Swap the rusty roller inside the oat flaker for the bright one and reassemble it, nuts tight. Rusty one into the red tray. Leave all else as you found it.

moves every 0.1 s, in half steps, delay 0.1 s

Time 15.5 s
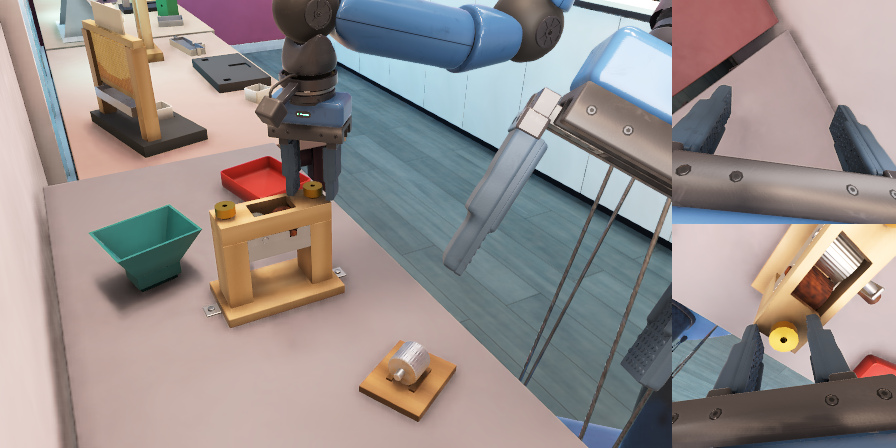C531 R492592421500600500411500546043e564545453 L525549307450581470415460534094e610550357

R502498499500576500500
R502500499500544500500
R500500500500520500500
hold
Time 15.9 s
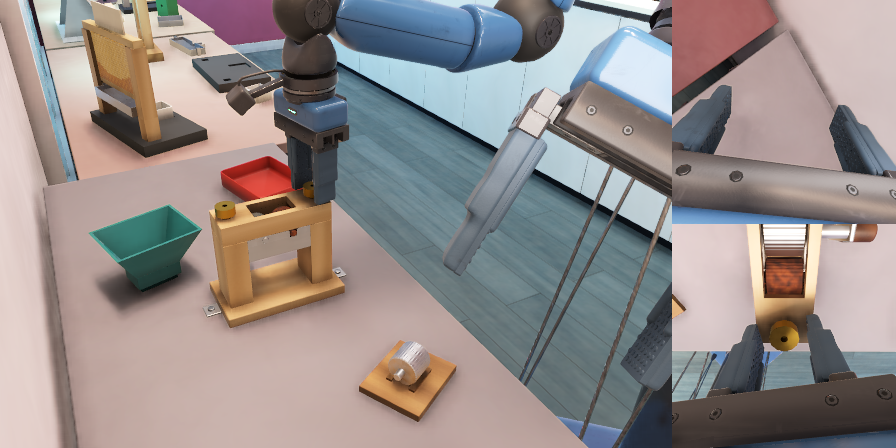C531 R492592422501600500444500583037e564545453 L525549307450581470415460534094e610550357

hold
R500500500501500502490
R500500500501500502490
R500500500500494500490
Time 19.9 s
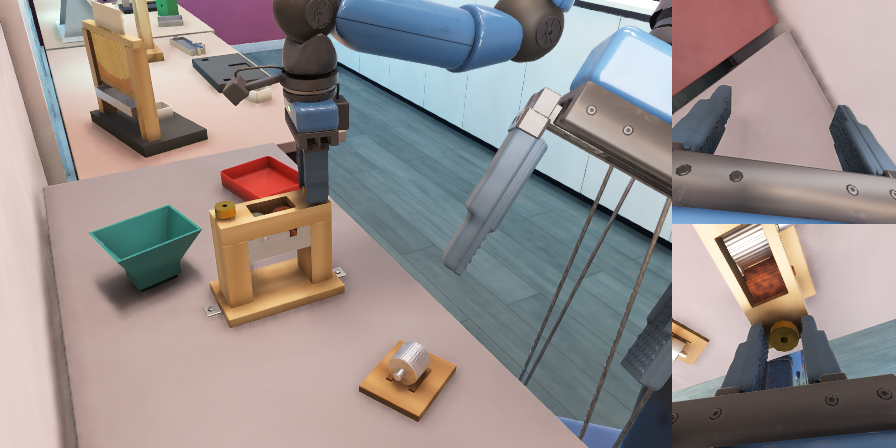C531 R492592421500600500476500597034e564545453 L525549307450581470415460534094e610550357

R500498500500534500500
R500498500500568500500
R501500502500590500500
R501500502500604500500
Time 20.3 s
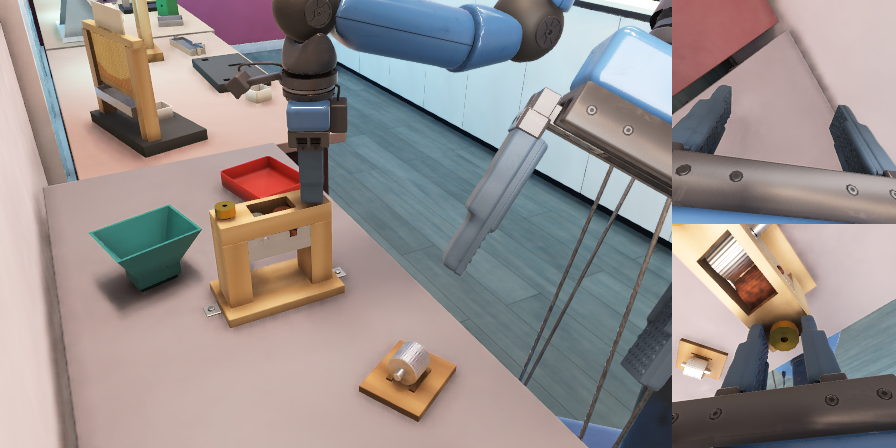C531 R492592422500600500519500598034e564545453 L525549307450581470415460534094e610550357

R500500500500610500500
R500500500500610500500
R500500500500610500500
R500500500500610500500
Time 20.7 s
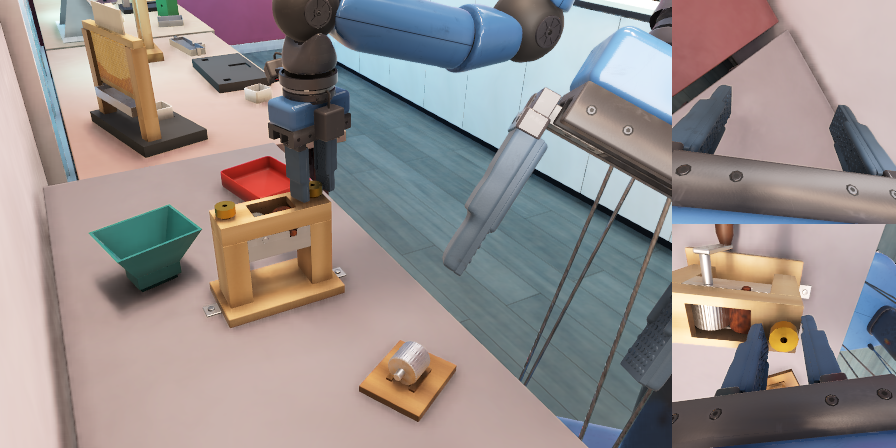C531 R492592422500600500591500542034e564545454 L525549307450581470415460534094e610550357

R500498500500608500500
R502498499500610500500
R502500499500610500500
R500500500500610500500
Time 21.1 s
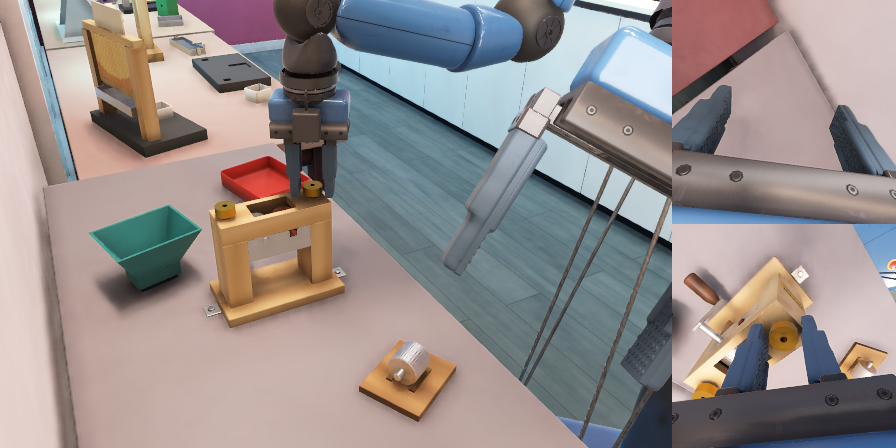C531 R492592421500600500596500471034e564545454 L525549307450581470415460534094e610550357

R500500500500610500500
R500500500500610500500
R500500500500610500500
R500498500500610500500
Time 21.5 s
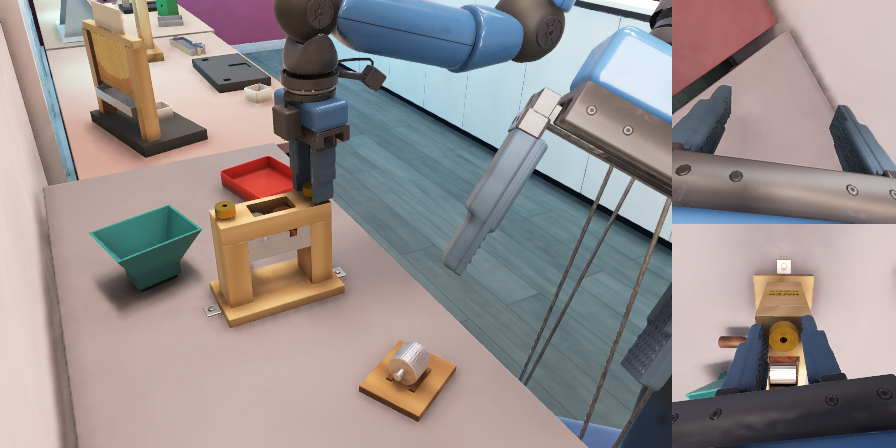C531 R492592421500600500542500409034e564545454 L525549307450581470415460534094e610550357

R500498500500608500500
R500500500500610500500
R500500500500610500500
R500500500500610500500
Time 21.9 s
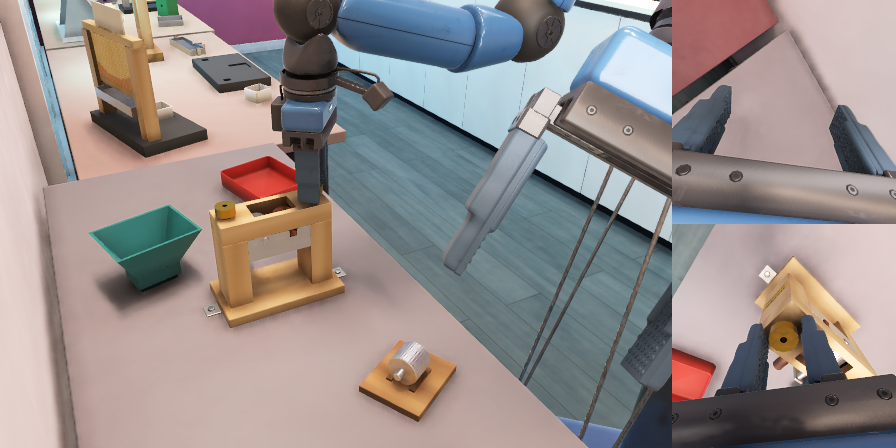C531 R492592421500600500461500408034e564545453 L525549307450581470415460534094e610550357

R500500500500610500500
R501500502500610500500
R501498502498610501500
R502498499498610501500
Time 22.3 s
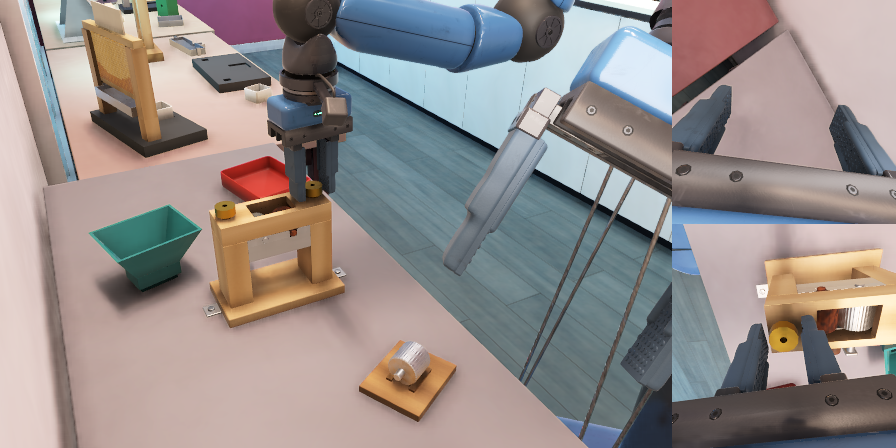C531 R492592422500600500406500467034e564545454 L525549307450581470415460534094e610550357

R502500499500608500500
R500500500500608500500
R500500500500610500500
R500500500500606500481
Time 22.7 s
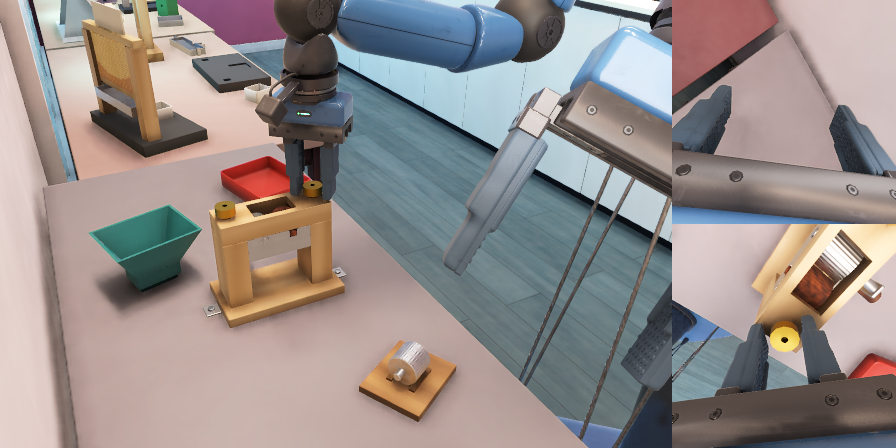C531 R492592421500600500412500548034e564545454 L525549307450581470415460534094e610550357

R500500500500586500500
R500498500500560500500
R500498500500532500500
hold
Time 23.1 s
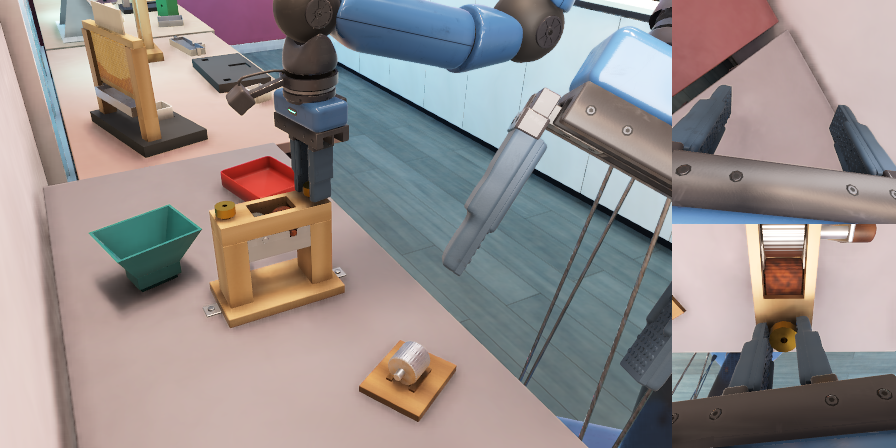C531 R492592421500600500444500583025e564545453 L525549307450581470415460534094e610550357

hold
R500498500500500500490
hold
R500498500500494500500
R500498500500466500500
R500498500500434500500
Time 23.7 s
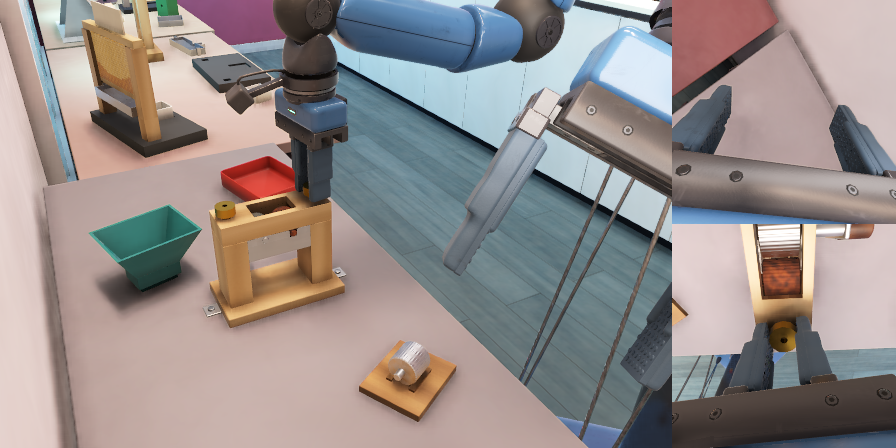C531 R492592421500600500440500580025e564545453 L525549307450581470415460534094e610550357

R500498500500412500500
R500498500500398500500
R500498500500392500500
R500498500500390500500
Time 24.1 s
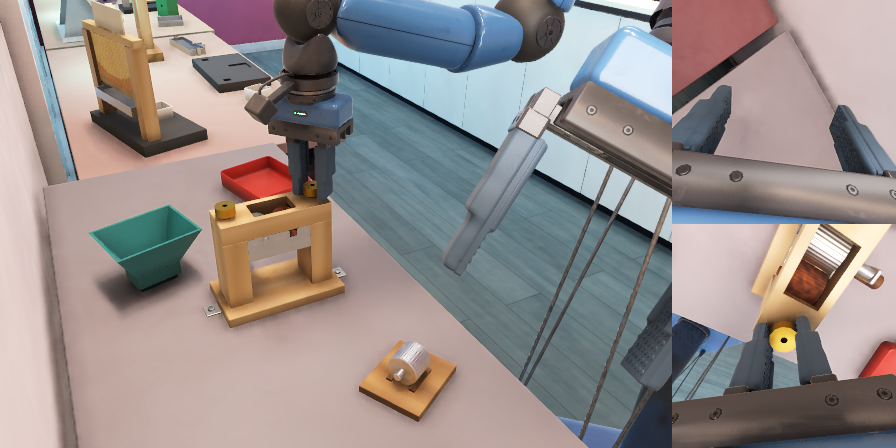C531 R492592421500600500401500513025e564545454 L525549307450581470415460534094e610550357

R500498500500390500500
R500498500500390500500
R500498500500390500500
R500498500500390500500
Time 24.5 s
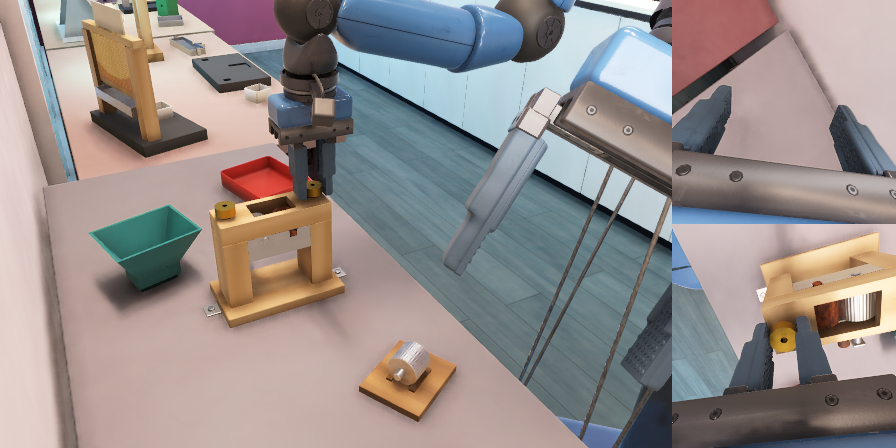C531 R492592421500600500417500443025e564545454 L525549307450581470415460534094e610550357

R500498500500390500500
R500498500500390500500
R500498500500390500500
R500498500500390500500
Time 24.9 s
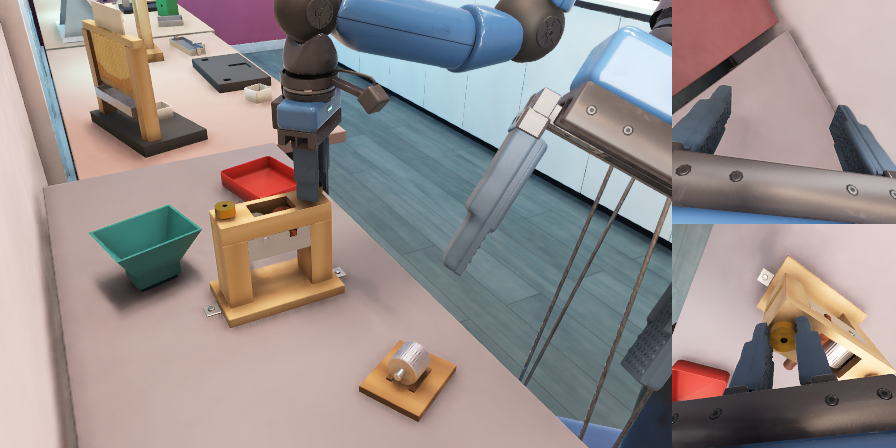C531 R492592422500600500487500401025e564545454 L525549307450581470415460534094e610550357

R500498500500390500500
R500498500500390500500
R500498500500390500500
R500498500500390500500
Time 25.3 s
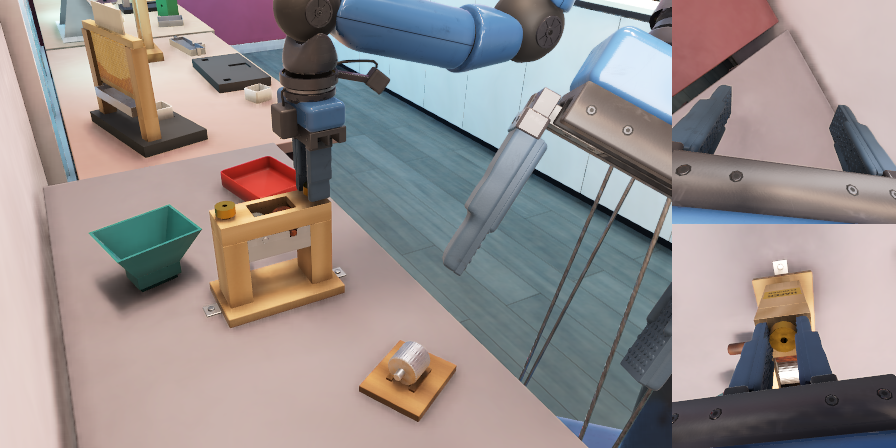C531 R492592422500600500565500424025e564545454 L525549307450581470415460534094e610550357

R500498500500390500500
R500498500500390500500
R500498500500390500500
R500498500500390500500
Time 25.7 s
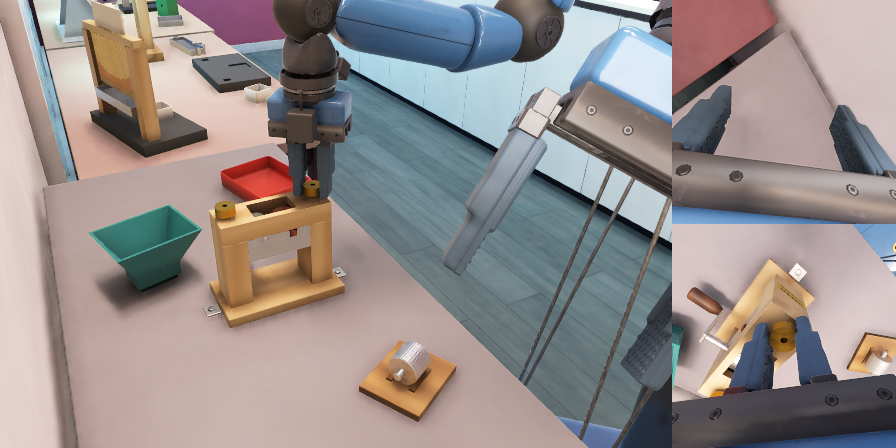C531 R492592422500600500600500497025e564545454 L525549307450581470415460534094e610550357

R500498500500390500500
R502498499500390500500
R502498499500390500500
R502498499500390500500
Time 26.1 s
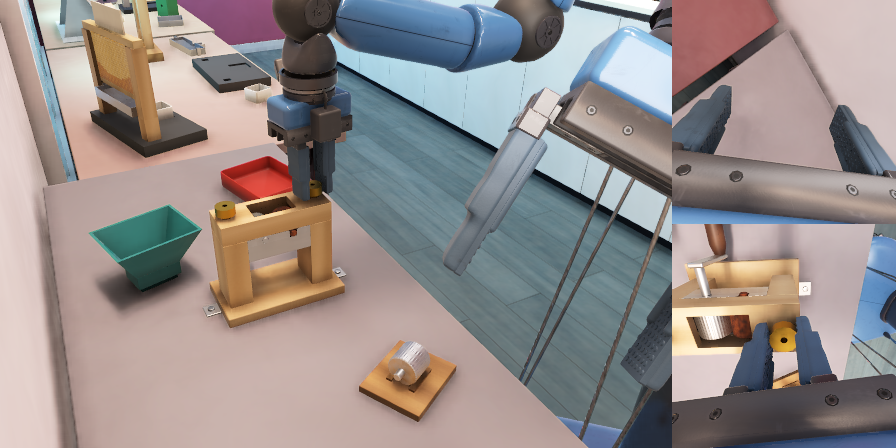C531 R492592422500600500569500572025e564545453 L525549307450581470415460534094e610550357

R500498500500390500500
R500498500500394500510
R500498500500414500509
R500498500500440500500
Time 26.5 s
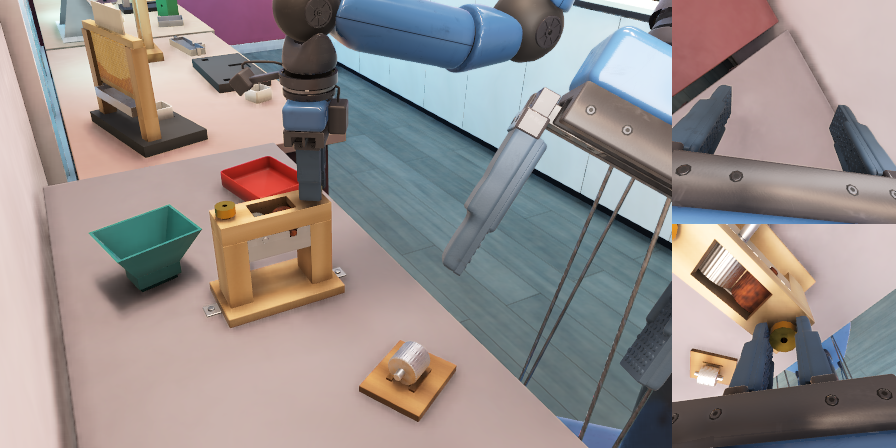C531 R492592422500600500496500600025e564545453 L525549307450581470415460534094e610550357

R500498500500468500500
hold
hold
hold
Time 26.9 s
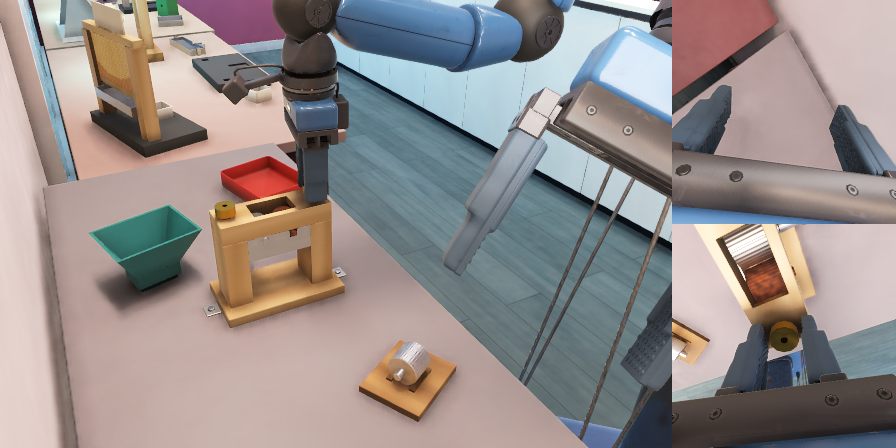C531 R492591421500600500476500597034e564545453 L525549307450581470415460534094e610550357

hold
R502500499500534500500
R502500499500568500500
R501500502500590500500
R501500502500604500500
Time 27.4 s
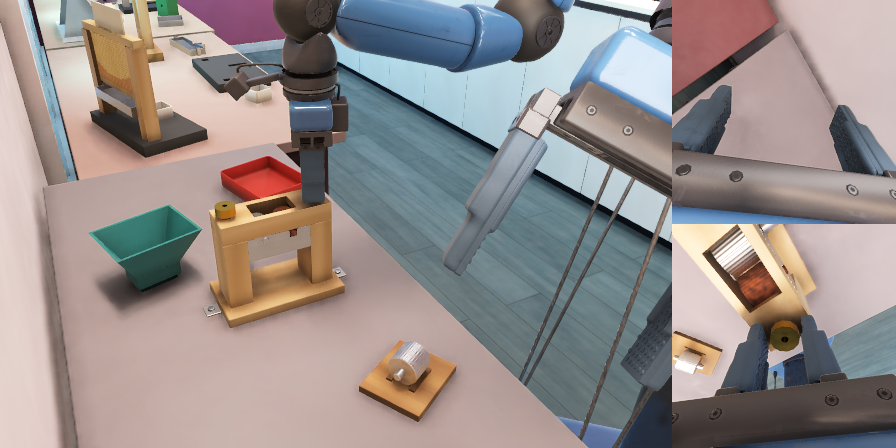C531 R492592421500600500509500600034e564545453 L525549307450581470415460534094e610550357

R500500500500610500500
R500498500500610500500
R500498500500610500500
R500500500500610500500
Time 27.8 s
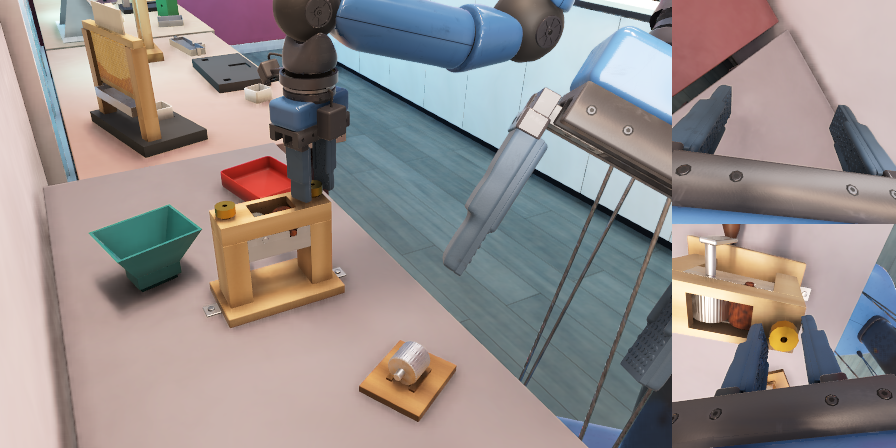C531 R492591422500600500580500560034e564545453 L525549307450581470415460534094e610550357

R500500500500610500500
R500500500500610500500
R500500500500610500500
R500500500500608500500
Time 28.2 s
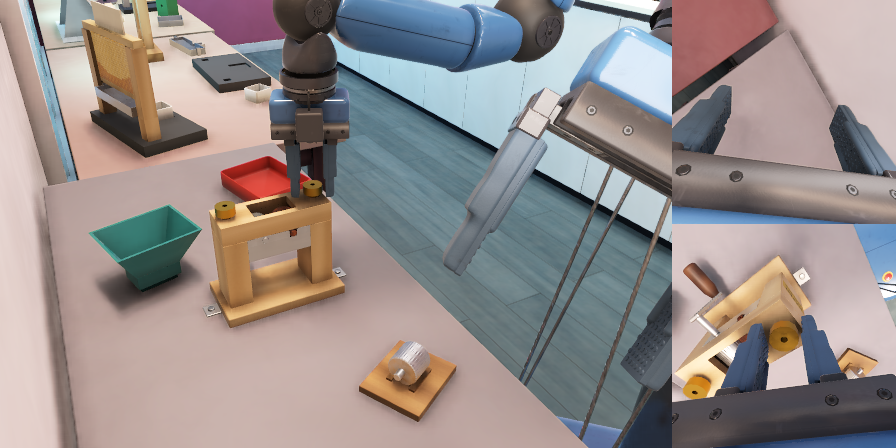C531 R492592421500600500598500481034e564545454 L525549307450581470415460534094e610550357

R500498500500610500500
R502498499500610500500
R502500499500610500500
R501500502500610500500
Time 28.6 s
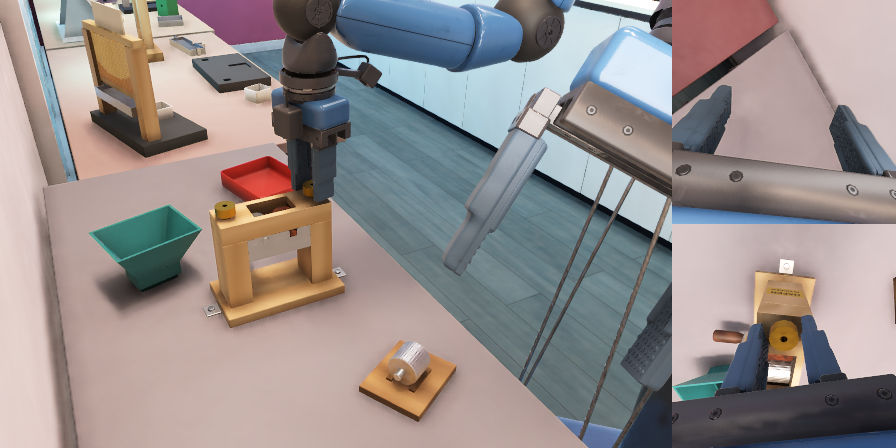C531 R492591421500600500552500415034e564545453 L525549307450581470415460534094e610550357

R501500502500610500500
R500500500500610500500
R500500500500610500500
R500498500500610500500
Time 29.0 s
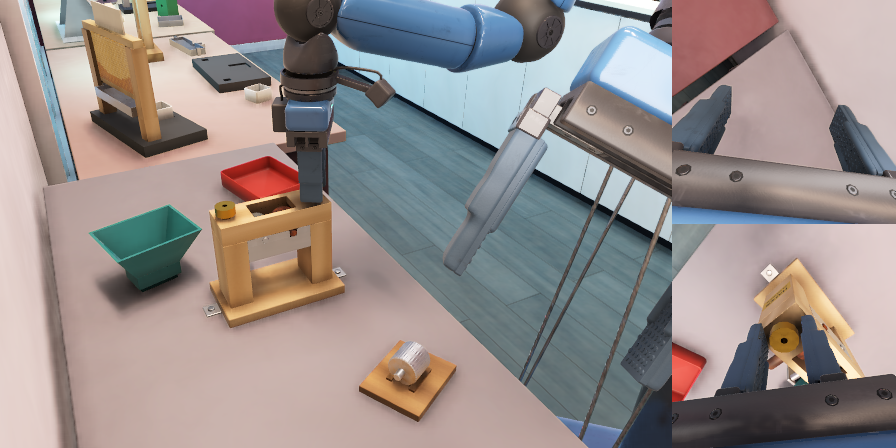C531 R492592421500600500471500404034e564545453 L525549307450581470415460534094e610550357

R500498500500610500500
R500500500498610501500
R500500500500610500500
R500500500500610500500
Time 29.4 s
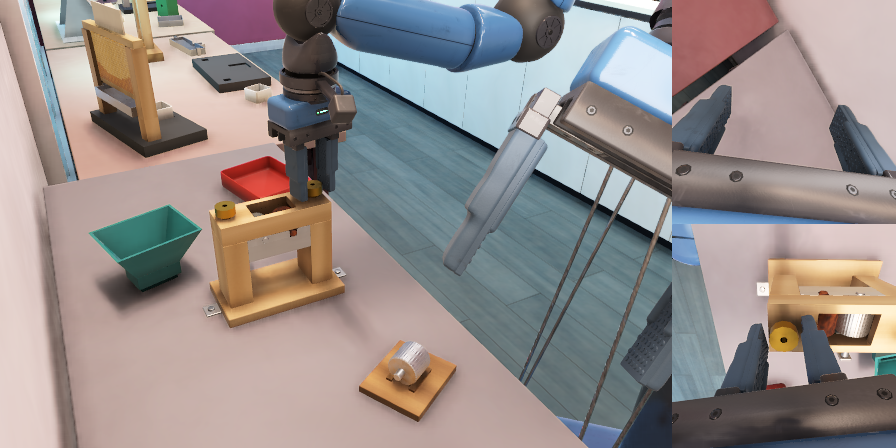C531 R492592421500600500409500457034e564545453 L525549307450581470415460534094e610550357

R500498500500610500500
R501500502500610500500
R500500500500608500500
R500500500500606500481
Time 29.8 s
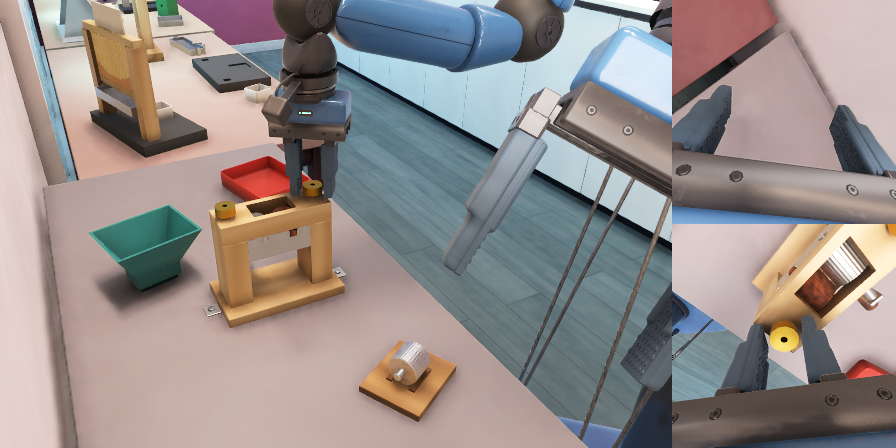C531 R492592422500600500408500539034e564545453 L525549307450581470415460534094e610550357

R500498500500586500500
R500498500500560500500
R502500499500532500500
hold
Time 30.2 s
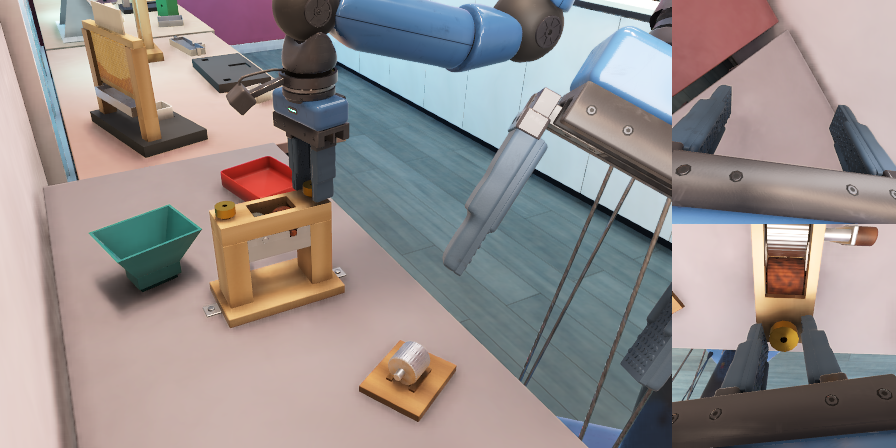C531 R492591421500600500443500582030e564545453 L525549307450581470415460534094e610550357

hold
R500500500500500500490
R500500500500500500490
R500500500500494500500
R500500500500466500500
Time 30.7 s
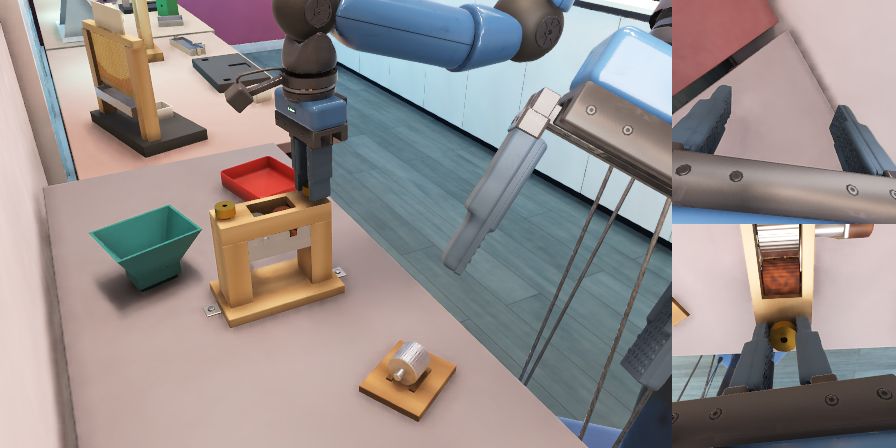C531 R492591421500600500444500583025e564545453 L525549307450581470415460534094e610550357

R500500500500434500500
R500500500500410500500
R500500500500398500500
R500500500500392500500
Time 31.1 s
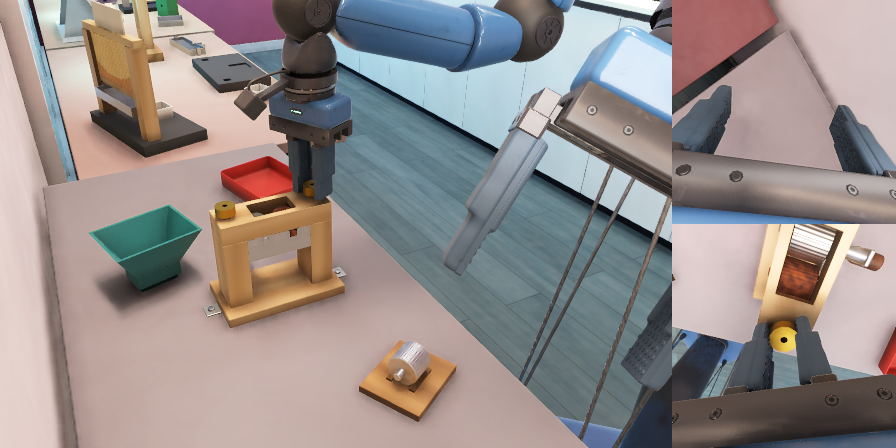C531 R492591421500600500410500543025e564545453 L525549307450581470415460534094e610550357

R500500500500390500500
R500500500500390500500
R500500500500390500500
R500500500500390500500
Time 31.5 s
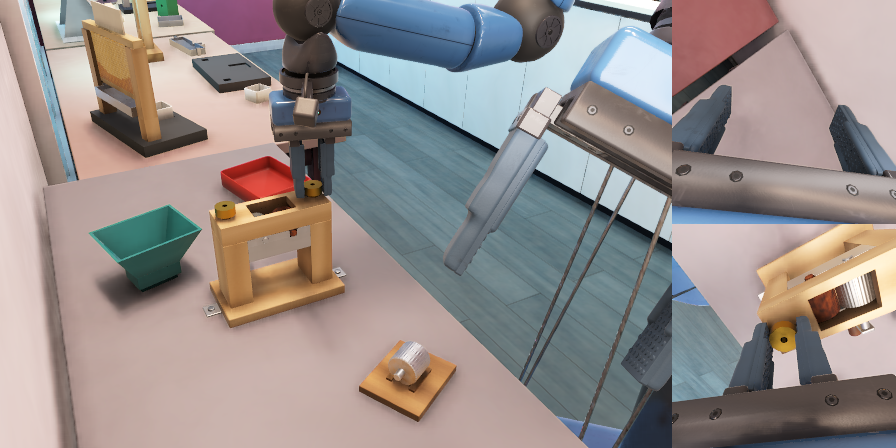C531 R492591421500600500408500462025e564545453 L525549307450581470415460534094e610550357

R500500500500390500500
R500500500500390500500
R500500500500390500500
R500500500500390500500
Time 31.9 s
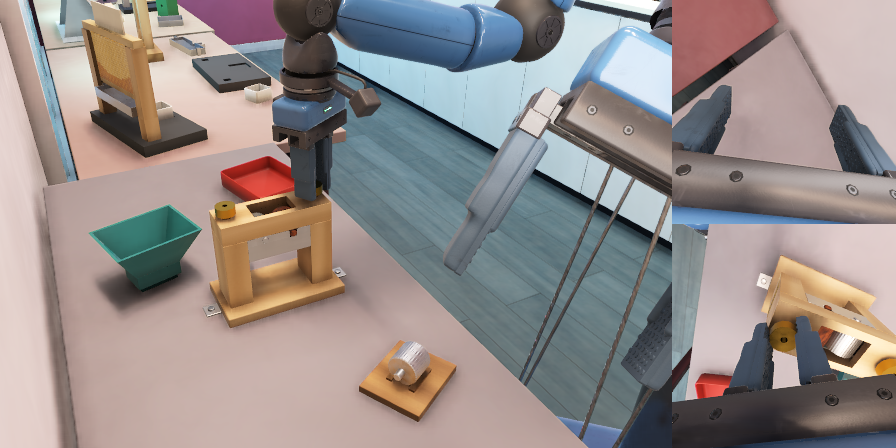C531 R492591421500600500467500406025e564545453 L525549307450581470415460534094e610550357

R500500500500390500500
R500500500500390500500
R500500500500390500500
R500500500500390500500
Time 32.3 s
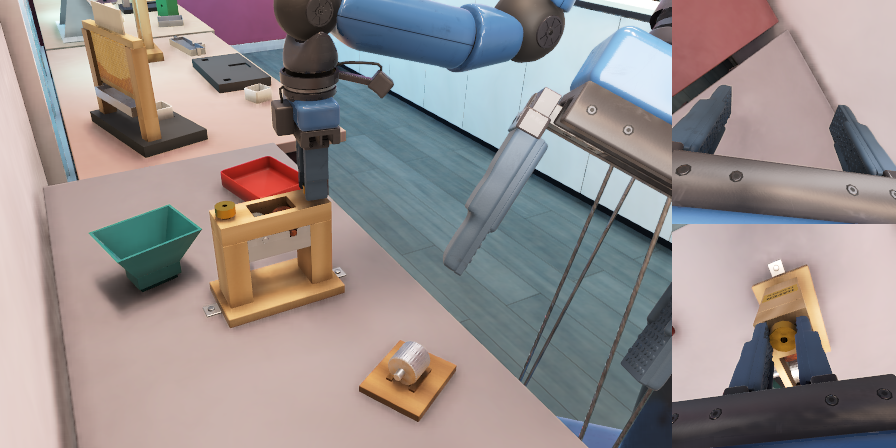C531 R492591422500600500548500412025e564545454 L525549307450581470415460534094e610550357

R500500500500390500500
R500500500500390500500
R500500500500390500500
R502500499500390500500
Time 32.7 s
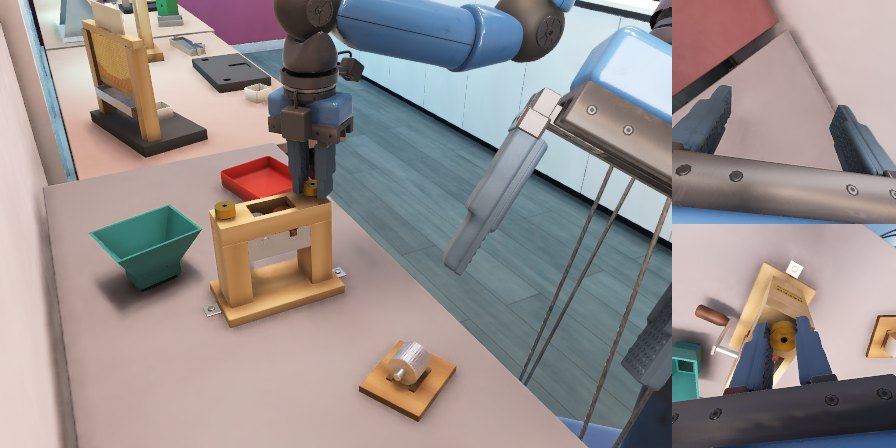C531 R492591422500600500597500476025e564545454 L525549307450581470415460534094e610550357

R502500499500390500500
R502500499500390500500
R502500499500390500500
R502500499500390500500
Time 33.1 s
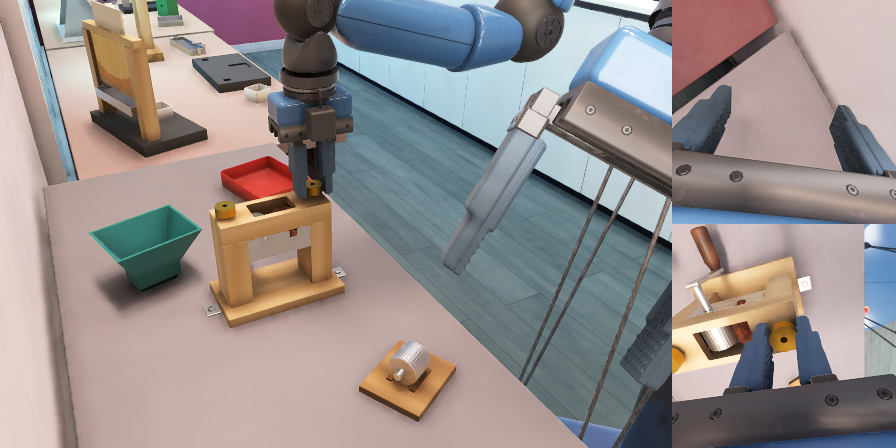C531 R492591422500600500583500556025e564545454 L525549307450581470415460534094e610550357

R502500499500390500500
R502500499500390500500
R502500499500394500510
R502500499500414500509
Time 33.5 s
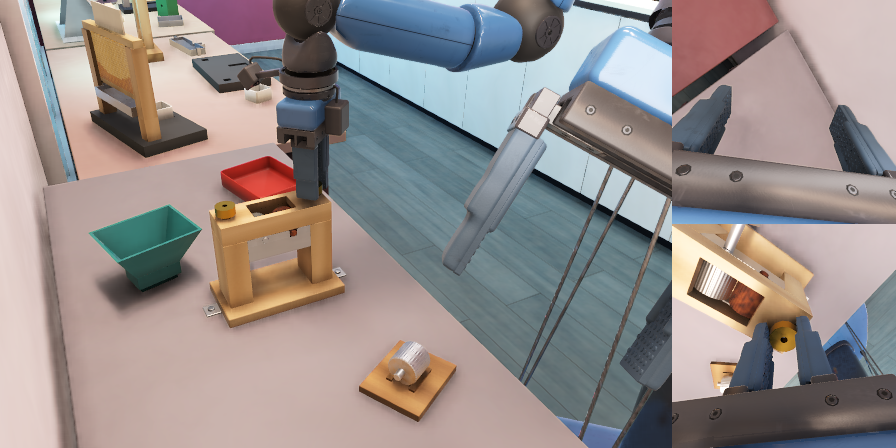C531 R492591422500600500514500599025e564545453 L525549307450581470415460534094e610550357

R502500499500438500500
R502500499500468500500
R500500500500490500500
hold
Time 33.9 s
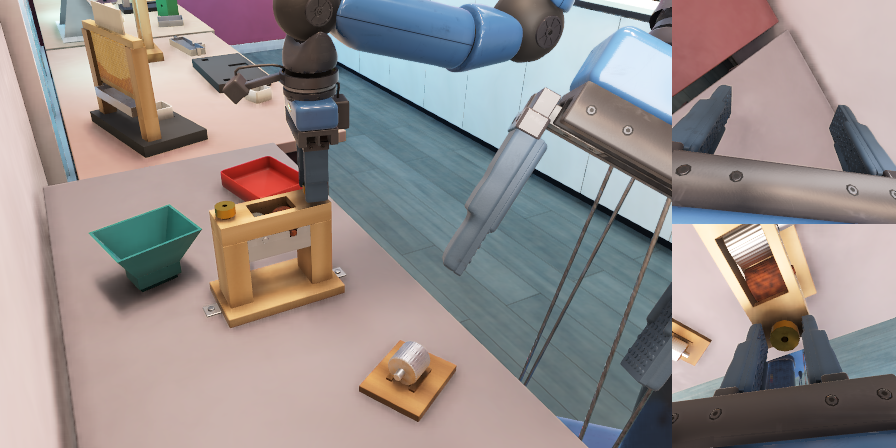C531 R492591421500600500476500597034e564545453 L525549306450581470415460534094e610550357

hold
hold
hold
R500498500500534500500
R500498500500570500500
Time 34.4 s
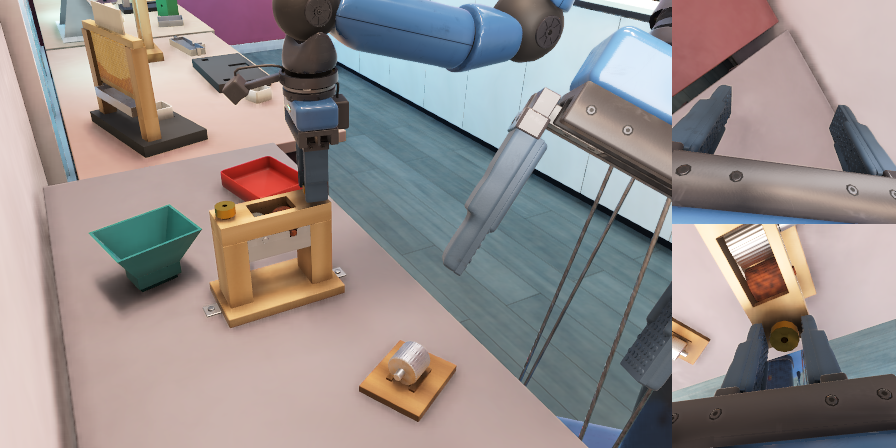C531 R492591421500600500486500599034e564545453 L525549307450581470415460534094e610550357

R500500500500590500500
R501500502500602500500
R501500502500610500500
R500500500500610500500
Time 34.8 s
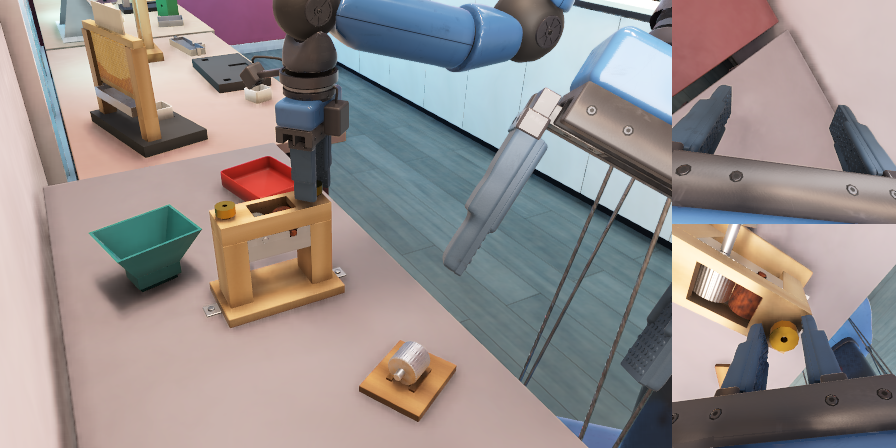C531 R492591422500600500557500582034e564545454 L525549307450581470415460534094e610550357

R500500500500610500500
R500498500500610500500
R500498500500610500500
R502500499500610500500
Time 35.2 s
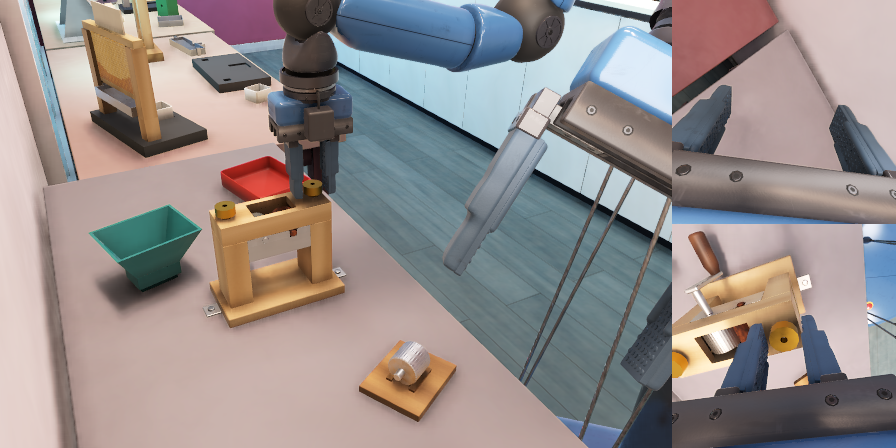C531 R492591422500600500599500512034e564545454 L525549307450581470415460534094e610550357

R502500499500610500500
R500500500500610500500
R500500500500608500500
R500498500500608500500
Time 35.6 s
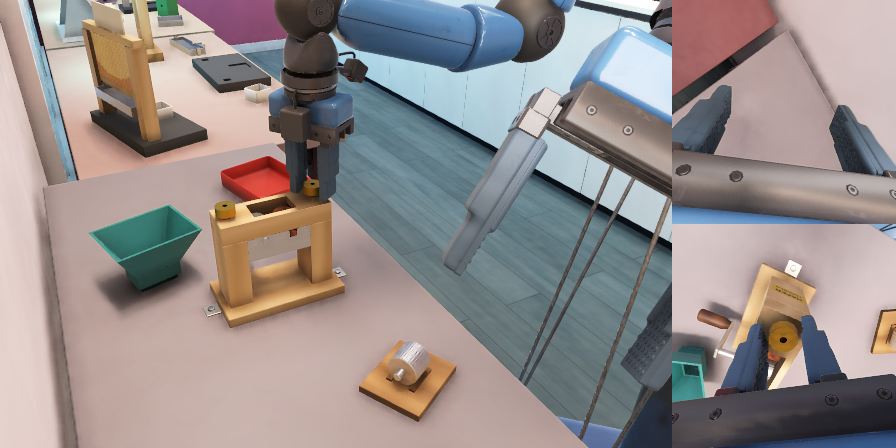C531 R492591421500600500576500435034e564545454 L525549307450581470415460534094e610550357

R500498500500610500500
R500500500500610500500
R500500500499610498500
R500500500498610501500
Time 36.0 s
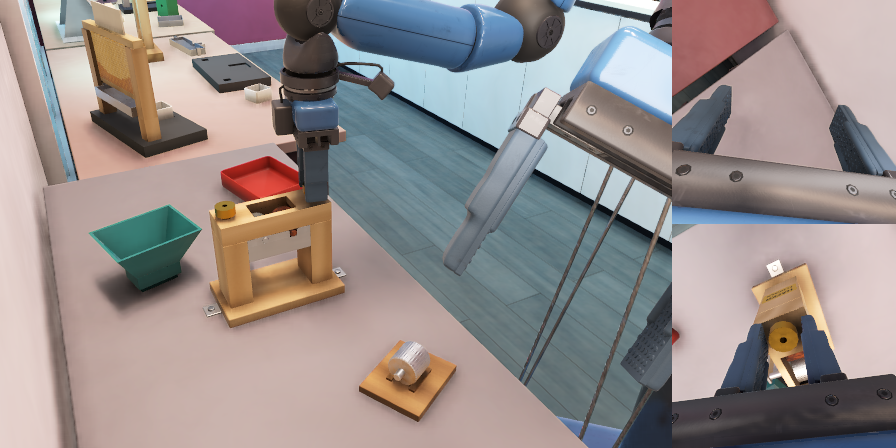C531 R492591421500600500502500400034e564545453 L525549307450581470415460534094e610550357

R501500502500610500500
R501500502500610500500
R500498500500610500500
R500500500500610500500
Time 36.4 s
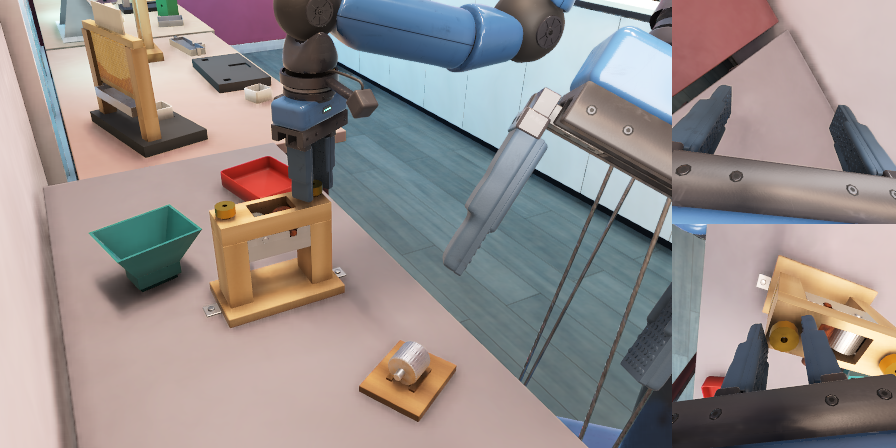C531 R492591422500600500427500431034e564545453 L525549307450581470415460534094e610550357

R500500500500610500500
R500500500500610500500
R500498500500610500500
R500498500500610500500
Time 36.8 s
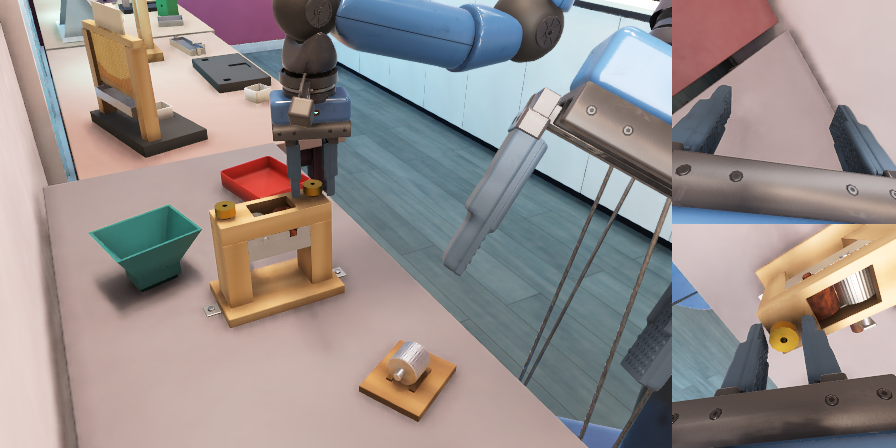C531 R492591421500600500400500508034e564545453 L525549307450581470415460534094e610550357

R500500500498610501500
R500500500500606500481
R503500501500586500500
R502500499500560500500
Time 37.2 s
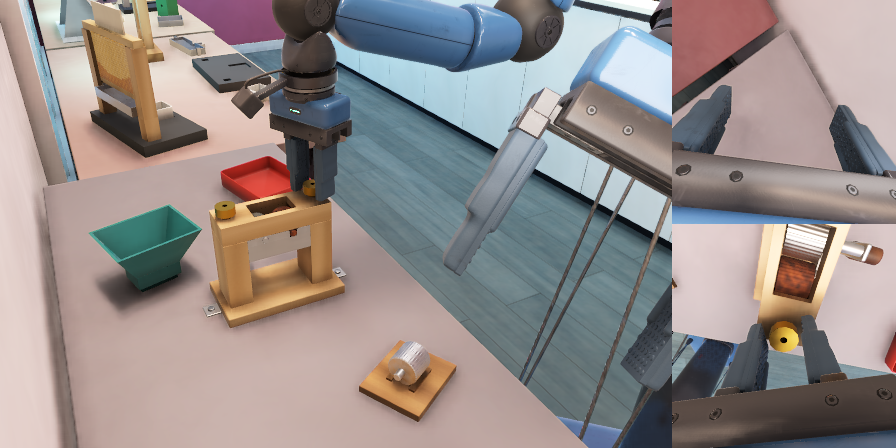C531 R492591422500600500434500575034e564545453 L525549307450581470415460534094e610550357

R500500500500532500500
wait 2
R500498500500500500490
R500498500500500500490
R500498500500494500500
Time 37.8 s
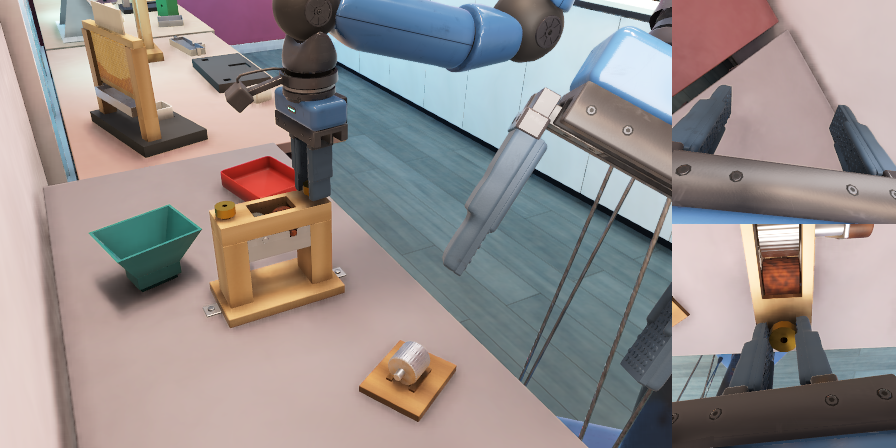C531 R492591422500600500445500583025e564545453 L525549307450581470415460534094e610550357

R500498500500466500500
R500498500500434500500
R500498500500410500500
R500498500500398500500
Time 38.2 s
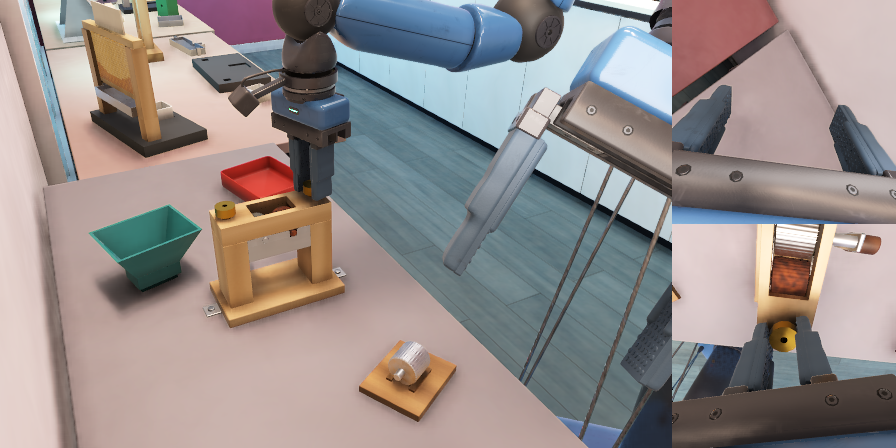C531 R492591421500600500420500560025e564545453 L525549307450581470415460534094e610550357

R500498500500392500500
R500498500500390500500
R500498500500390500500
R500498500500390500500
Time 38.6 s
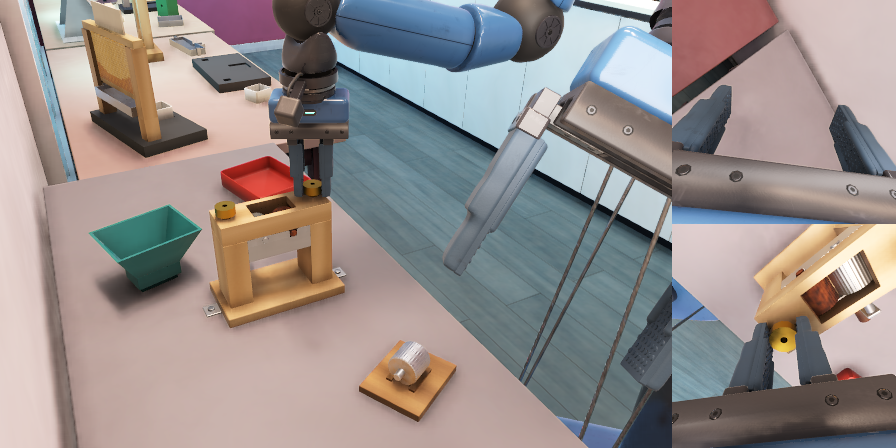C531 R492591421500600500402500482025e564545453 L525549307450581470415460534094e610550357

R500496500500390500500
R500496500500390500500
R500496500500390500500
R500496500500390500500
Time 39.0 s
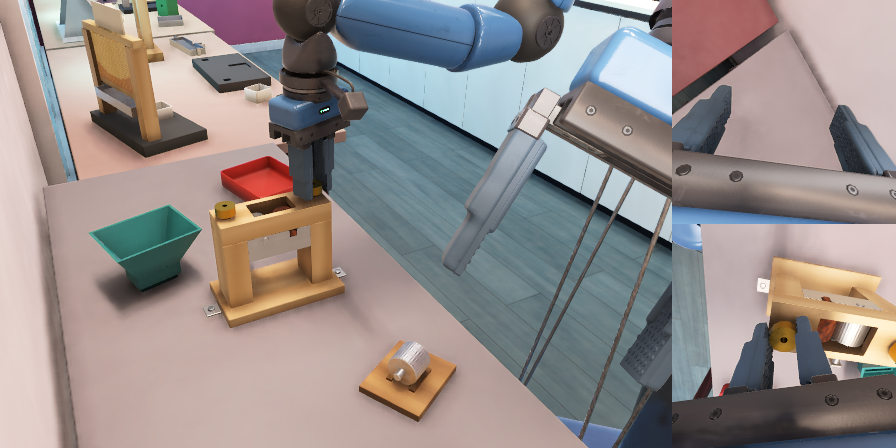C531 R492591422500600500448500415025e564545453 L525549307450581470415460534094e610550357

R500496500500390500500
R500496500500390500500
R500496500500390500500
R500496500500390500500
